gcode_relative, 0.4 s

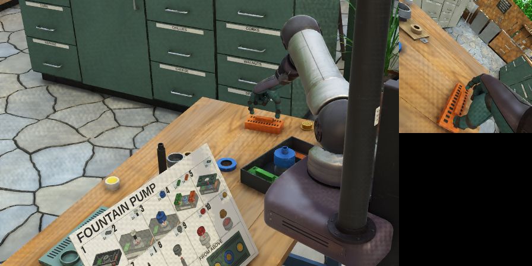R 590 -419 59, 0 0 -100, 94 33 0, 48, tips 15 4 124, 15 89 125, 6 43 74, -10 40 66, -21 39 59. Base. Camera -495 982 1017, 61 -61 -50, -73 -68 -4

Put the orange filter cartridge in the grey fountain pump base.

G91 G1 X0.2 Y-0.6 Z-8.3 A0.0 B0.0 C0.0 S47.6
